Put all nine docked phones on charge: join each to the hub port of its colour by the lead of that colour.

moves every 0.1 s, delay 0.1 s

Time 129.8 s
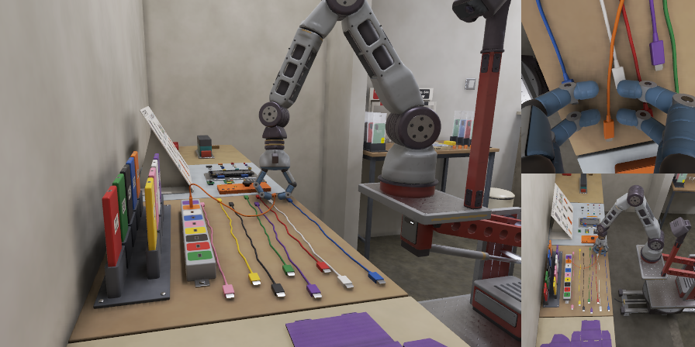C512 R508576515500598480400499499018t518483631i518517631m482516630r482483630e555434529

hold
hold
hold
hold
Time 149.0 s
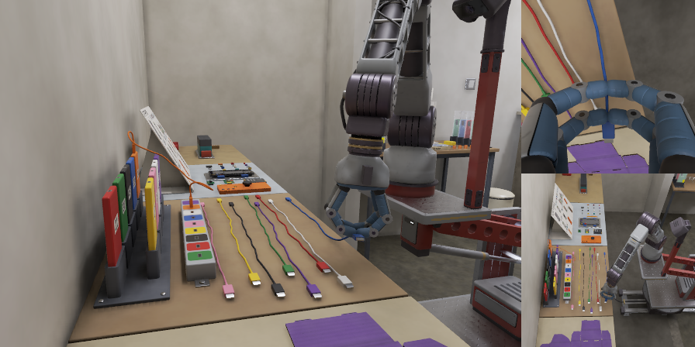C512 R541560410491599490598507483000t518494631i518505632m482507631r482492630e582436478

R477482521477546499500
R476485521477546498500
R476488521476545497500
R475489520475544496500
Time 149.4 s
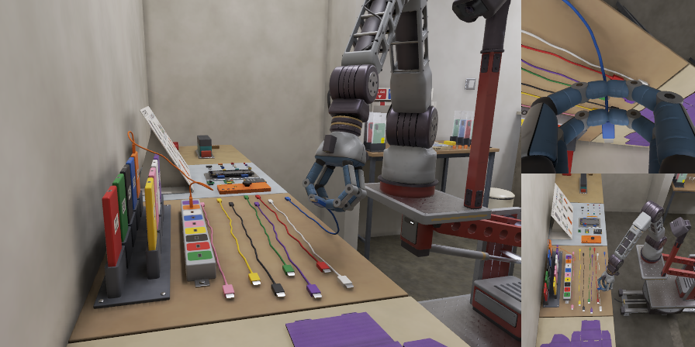C512 R529551420475591466558486420000t518494631i518504632m482507631r482492630e585427495

R474489520474543495500
R474491519474541494500
R474492519473539494500
R473494518471538493500
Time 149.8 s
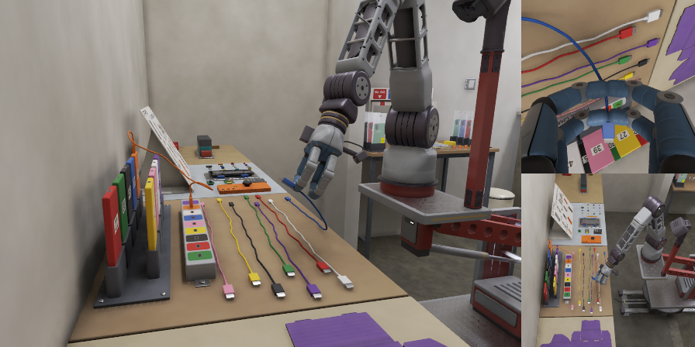C512 R519547427459580455507454412000t518494631i518504632m482507631r482492630e585425500

R472494518468538493500
R470495518466538493500
R469496519465537493500
R468496518463535494500
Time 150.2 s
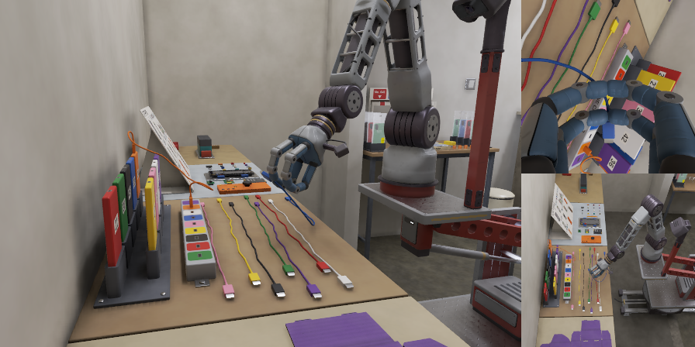C512 R506544434440563450459423452000t518494631i518504632m482507631r482492630e581426501

R467497518461533495500
R465498518459531495500
R465500517458529496500
R464501516456526499500
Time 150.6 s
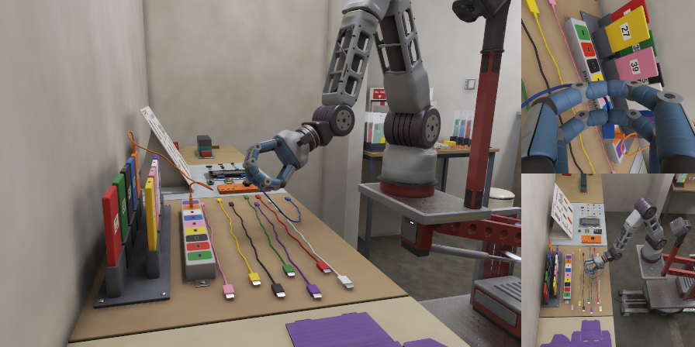C512 R489542443419539456445424534000t518495631i518504632m482507631r482492630e568433495

R462503515455523501500
R460506514454520503500
R460508511453517505500
R462513508460512506500
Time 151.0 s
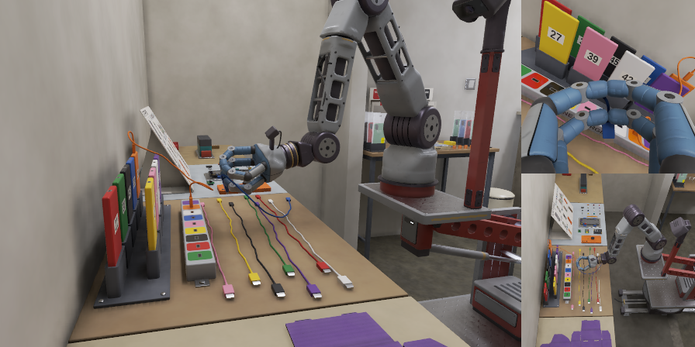C512 R474543449407515465462459583000t518495631i518504632m482507631r482492630e556443489

R465516504470508507500
R473516501483505505500
R483512499
R492506499499501501500
